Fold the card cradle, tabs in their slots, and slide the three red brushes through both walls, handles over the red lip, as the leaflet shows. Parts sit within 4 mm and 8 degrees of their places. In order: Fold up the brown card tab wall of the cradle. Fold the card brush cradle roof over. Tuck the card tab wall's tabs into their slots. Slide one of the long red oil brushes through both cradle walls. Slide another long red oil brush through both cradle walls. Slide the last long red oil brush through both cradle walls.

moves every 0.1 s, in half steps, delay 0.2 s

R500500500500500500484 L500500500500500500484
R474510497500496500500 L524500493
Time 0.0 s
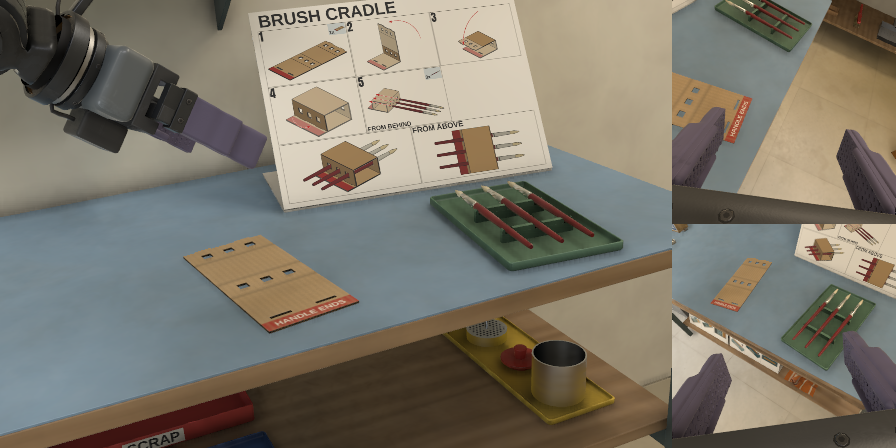C522 R590528444428556540547498588094e679434379 L473548414565560547562494422094e421453326

R434522492500490500469 L560502482502498500469
R408530488500486502500 L579504474504496500500
R400532487498484502460 L585504474504496500472
R402532486498484500464 L585502476504496500500
R402532486500484500462 L587502476506496498482
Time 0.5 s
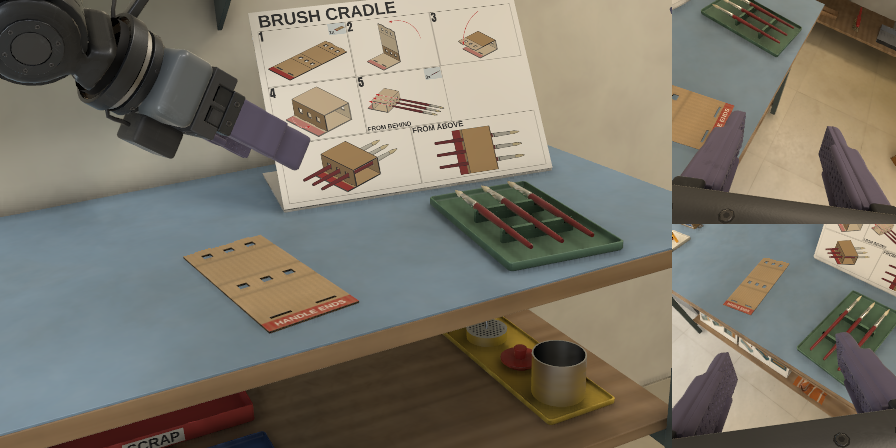C522 R572535441424556533538498592069e671449380 L488549409564559549564496423049e423456322

R404532486498484500500 L587504474
R404532486498484500476 L585504474504496500483
R404532488500484500500 L585502476504496500500
R404532486500484502483 L587502474504496500482
R404532488498484502500e421546522 L585502476504496500500
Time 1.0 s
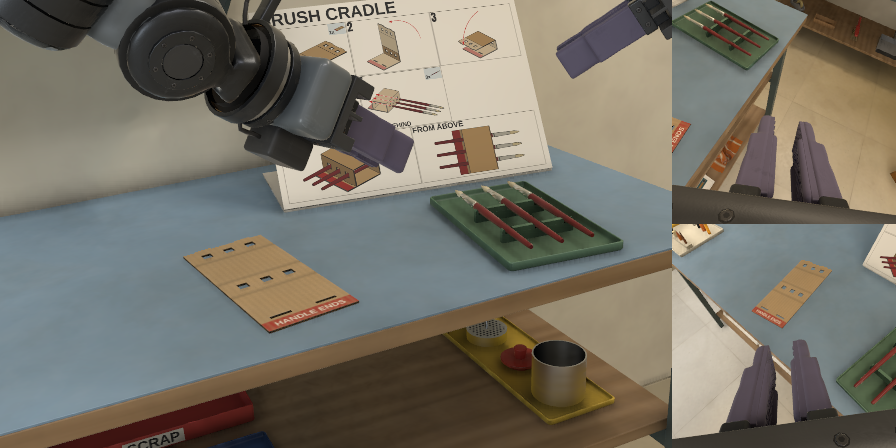C522 R547543439420555521525499597016e657464384 L510550403562557554566498425016e429463318

R406532488498484500500e417542522 L585502474504496498500
R430522490500488500500 L562500480
R470508495 L528500491502500500500
hold
R502500500
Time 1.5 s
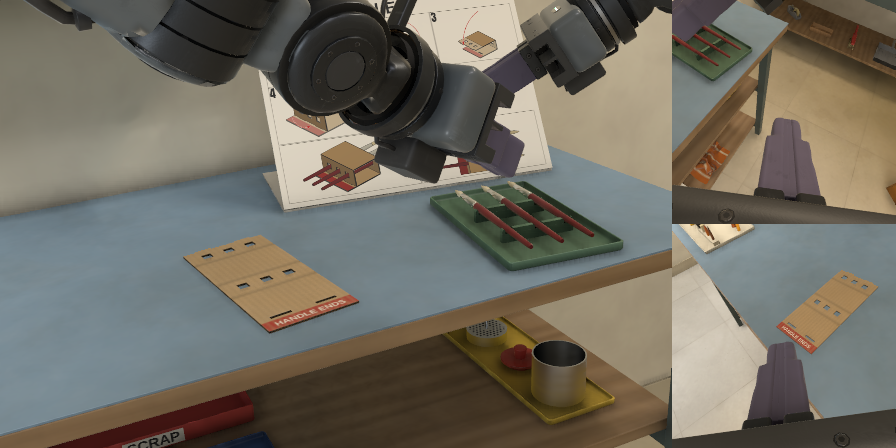C522 R524550436417554510512500599000e636475390 L530550396561554557568500427000e438471316

hold
B504499503
B513498511
B526496521
B539494531
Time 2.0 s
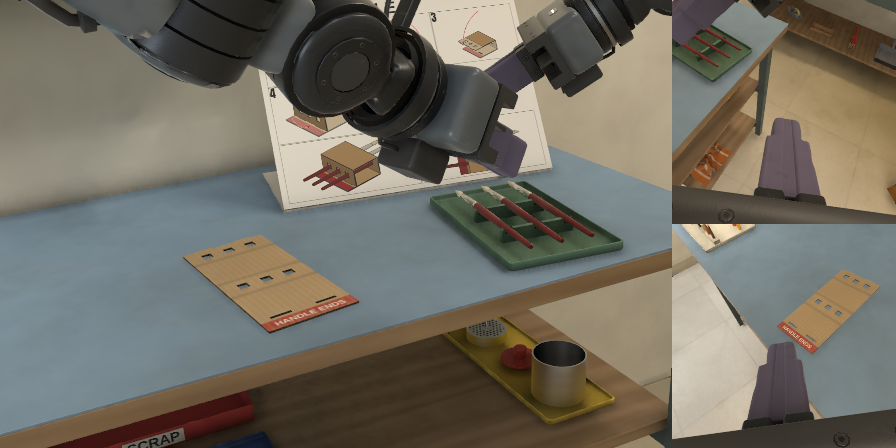C522 R524550436417555510512500599000e636475391 L529550397561554557569500427000e438471316

B549493539
B556492545
B560492548
B561492549
B559492548
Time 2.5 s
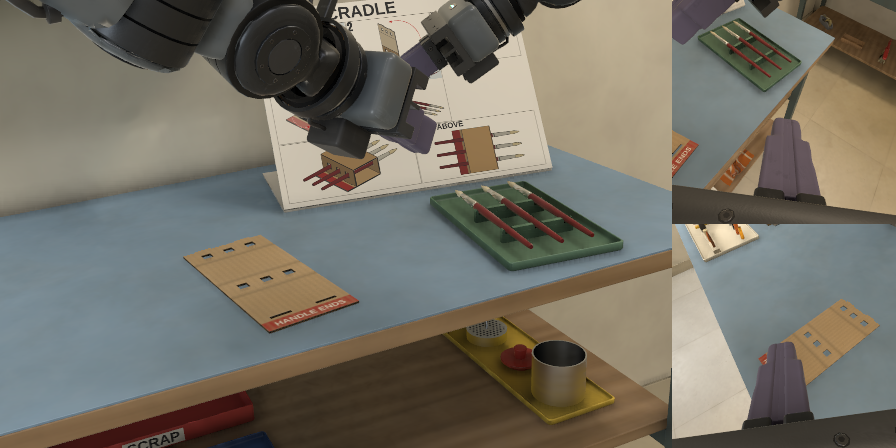C522 R501550456416554498498500600000e621475423 L512550418552554566578500438000e434471323

B554492544
B546493538
B536495530
B525496520
B512498510
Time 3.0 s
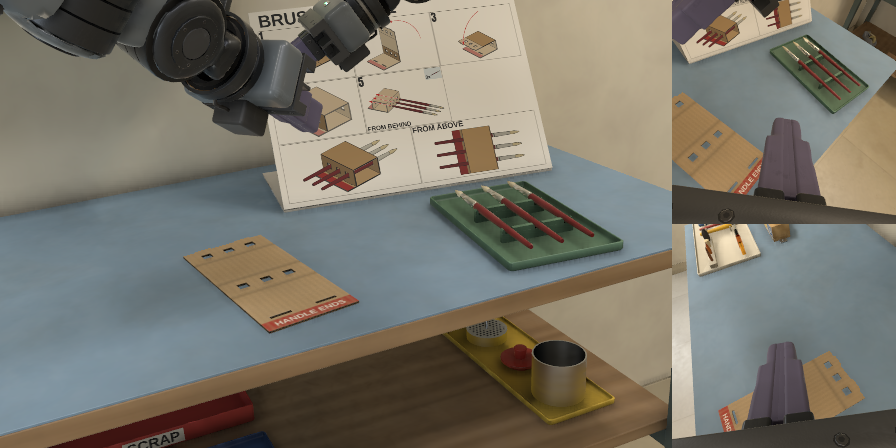C522 R472550475418554484481500598000e594475464 L489550439541554573587500451000e427471333

hold
hold
hold
hold
hold
